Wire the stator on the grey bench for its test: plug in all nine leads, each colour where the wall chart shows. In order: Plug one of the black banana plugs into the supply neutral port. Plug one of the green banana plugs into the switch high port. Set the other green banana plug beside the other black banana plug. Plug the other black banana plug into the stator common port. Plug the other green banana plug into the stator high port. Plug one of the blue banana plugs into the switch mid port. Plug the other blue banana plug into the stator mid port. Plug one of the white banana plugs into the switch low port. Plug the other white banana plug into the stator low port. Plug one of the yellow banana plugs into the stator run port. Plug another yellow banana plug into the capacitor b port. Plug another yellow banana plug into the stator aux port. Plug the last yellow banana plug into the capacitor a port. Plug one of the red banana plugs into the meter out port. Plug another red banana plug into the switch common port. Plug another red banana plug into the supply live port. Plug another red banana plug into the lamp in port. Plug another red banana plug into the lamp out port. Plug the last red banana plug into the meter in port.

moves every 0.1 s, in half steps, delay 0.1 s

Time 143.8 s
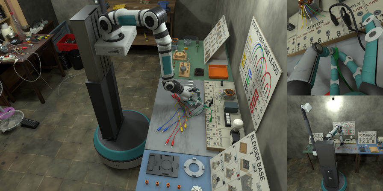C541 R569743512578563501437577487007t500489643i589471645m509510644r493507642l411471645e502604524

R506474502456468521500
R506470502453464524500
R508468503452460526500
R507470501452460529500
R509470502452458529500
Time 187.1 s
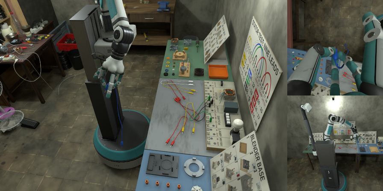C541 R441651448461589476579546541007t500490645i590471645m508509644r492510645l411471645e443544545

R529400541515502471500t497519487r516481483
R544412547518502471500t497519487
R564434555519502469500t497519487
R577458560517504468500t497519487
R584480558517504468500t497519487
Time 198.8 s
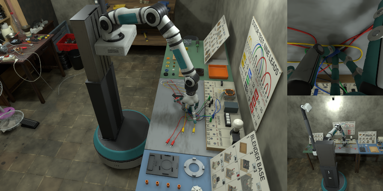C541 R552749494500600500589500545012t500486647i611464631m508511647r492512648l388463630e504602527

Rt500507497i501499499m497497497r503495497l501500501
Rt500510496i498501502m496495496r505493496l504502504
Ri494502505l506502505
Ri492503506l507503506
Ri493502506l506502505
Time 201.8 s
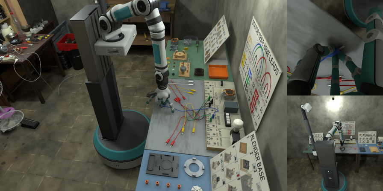C541 R510749511500600500551500586012t500485647i598468641m508511647r493511647l411471645e494587525

Rt500496500i499500501m502503500r497503500
Rt500493500i506498496m504506500r495506500l490497495
Rt500492500i509497493m505507500r495507500l487496492
Rt500495499i510497492l487496492
Rl488496491
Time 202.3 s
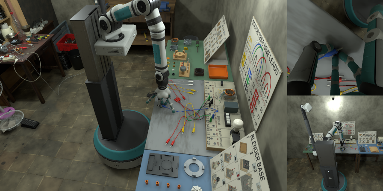C541 R510749511500600500551500586024t500479647i603467638m511516646r489516646l404469642e494587525

Ri507498494l489496492
Ri506498494l491497493
Ri504499496l494498495
Ri503499497
Rl498499497
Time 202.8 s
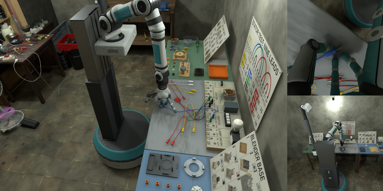C541 R510749511500600500551500586030t500477646i610465632m513519647r487519646l389464631e494587525

Rl497499497
R498498499500504500500t500497501m502502500r498502501
R498494499502516501500i504498496l498499498
R499490502502530501500m502502500r498502500l497499497
R499482502500542503500t500499500i503499497
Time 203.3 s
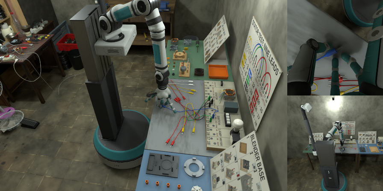C541 R510749511500600500555500583033t500475647i611464631m514520647r486520647l389464631e494587525

R500474500502548504500i501500499
R501460496502552504500
R501456496501556506500
R501470496501560506500
R501490496501562506500
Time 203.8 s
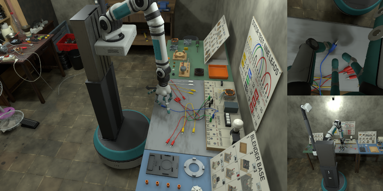C541 R510741511497600502587502550036t500474647i612464631m515521647r485521646l389464631e491580527

R503498492499564507500
R505500491499564507500
R507500488498564506500
R505500486498562506500
R505500491498558506500
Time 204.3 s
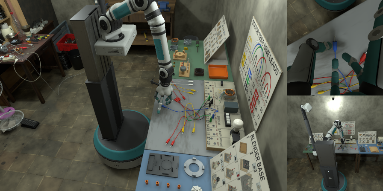C541 R512740508493600505599508491036t500474647i611464631m515521647r485521646l389464631e492581527

R500500497497554508500
R498500499498544506500
R500500500499530504500
R497498500499516502500
hold
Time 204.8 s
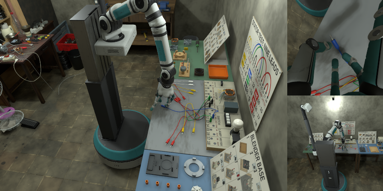C541 R512740507489599507585513449036t500474647i611464631m515521647r485521646l389464631e492582526

hold
hold
R495516506500506500500
R490532513500512500500
R493536509500510500500
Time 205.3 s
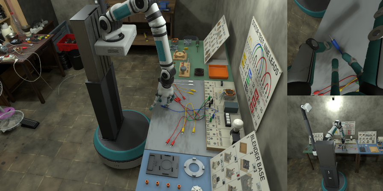C541 R512742507490599507583512445036t500474647i611464631m515521647r485521646l389464631e492583526

R498530503500504500500
R500524500
R501516498t500502500m499498500r501499500l498499498
R501510498t500505500m497496500r503496500
R500508500
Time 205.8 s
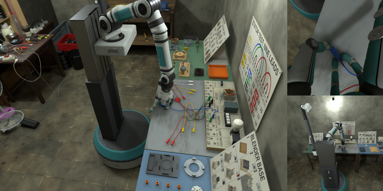C541 R512749508490599508580513442035t500474647i611464631m515520646r485520646l389464631e495590523

R496506502t500499500m497498501r503498501l499500499
R495506504t500502499i501500499m499501500r500501500l501500500
R495506504t500503498i499500501m500500499r500500499l503501503
R494506505t500505498i497501502m499500499r501500499l503501503
R494504505t500504499i497501503l502501502
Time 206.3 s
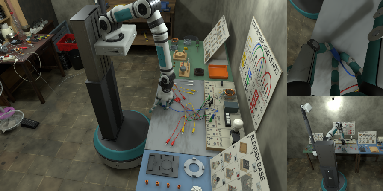C541 R512750508490599508580513442027t500477646i611464631m512517646r488517646l390464632e495590523

Ri497501502l502501502
R493504502i495501504
R493504502502500501500
R496502502507500511500i496501503
R499500502514500521500
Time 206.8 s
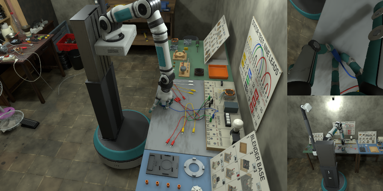C541 R511750509489599508580513442025t500480645i605466636m512517645r488517645l393465634e495590523

R500500500520500526500
R501500498520500526500i499501501
R501500498519500528500i499501501
R500500500518500526500
R499500502511500516500t500502499m500501501r500501501
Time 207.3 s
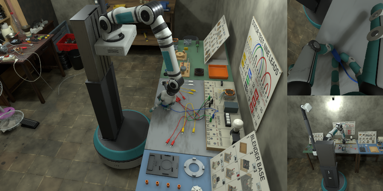C541 R512749508468592523574539446024t500480646i602467638m512516645r488516645l393465635e498599522

Ri500500499
R496500502502498501500
Ri499500500
Rm499501501
R496502502502500504500i500499500
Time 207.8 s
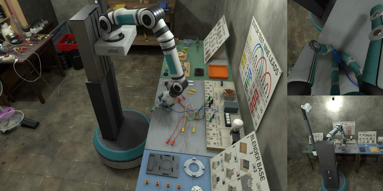C541 R512749508462588528572547448023t500481645i601467638m512516645r488516645l393465635e499603521

R500502500510500513500t500500501i501499499
R501500498517500524500i503499498m500502501l500500499
R504500498521500529500t500499500i504499498r500502501l499500499
R504502498521500529500i504499497l498499498
R501502498517500524500t500499500i503499498m501502501r499502501
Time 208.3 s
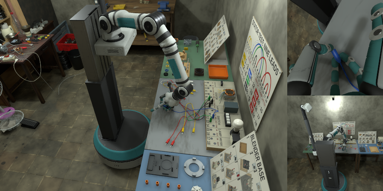C541 R512748508450579537564562454023t500480646i604466637m511515645r488515645l395466636e501613520

R498502499512502517500i503499498l495498496
R496502502i503499498
R495502504503500502500i502500498m501503501l496499496
Ri502499498
Ri503499497
